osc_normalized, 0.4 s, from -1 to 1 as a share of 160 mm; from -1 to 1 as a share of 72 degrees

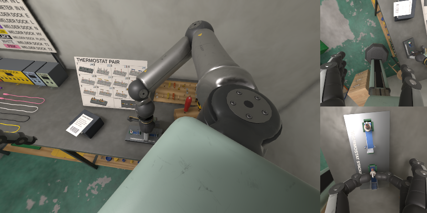R 337 -268 42, 3 -3 -100, 49 -87 4, 7, tips 0 -14 128, 23 87 140, 0 11 130, -23 88 140. L 398 102 403, 0 0 -100, 0 -100 0, 126, tips 0 76 145, 23 -74 147, 0 -74 147, -23 -74 147. Base. Head -52 52. Camera 100 -60 669, 38 -48 -79, -79 -62 0

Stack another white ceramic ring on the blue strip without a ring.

[0.002, 0.002, -0.063, 0.000, 0.000, 0.000, 1.00, 0.000, 0.000, 0.000, 0.000, 0.000, 0.000, 0.000, 0.000, 0.000, 0.000, 0.000, 0.000, 0.000, 0.000, 0.000, 0.000, 0.000, 0.000, -1.00, 0.000, 0.000, 0.000, 0.000, 0.000, 0.000, 0.000, 0.000, 0.000, 0.000, 0.000, 0.000, 0.000, 0.000, 0.000, 0.000, 0.000]
